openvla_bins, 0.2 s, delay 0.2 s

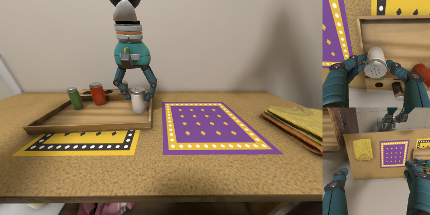R 284 -263 100, 0 88 48, -100 0 0, 126, tips 0 -75 146, 12 74 147, -12 74 147. L -74 -39 339, -1 81 59, -100 -1 -1, 43, tips 0 30 145, 12 -30 147, -12 -30 147. Base. Head 0 29. Camera 1042, 0 -88 -48

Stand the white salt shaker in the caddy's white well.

128 128 128 128 128 128 255 128 128 128 128 128 128 128 128 128 128 127 127 128 128 128 54 128 120 126 128 131 127 128 135 127 128 128 128 128 128
